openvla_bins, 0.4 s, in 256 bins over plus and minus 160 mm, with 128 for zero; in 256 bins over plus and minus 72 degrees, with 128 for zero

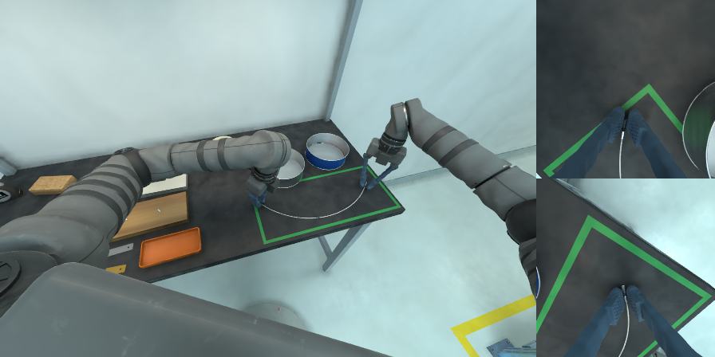R 349 19 695, -9 74 67, 85 41 -33, 5. L -32 74 650, -14 56 82, 55 -64 53, 5. Camera 562, 0 -64 -77

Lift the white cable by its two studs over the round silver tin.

128 130 130 128 128 128 15 128 130 130 128 128 128 16
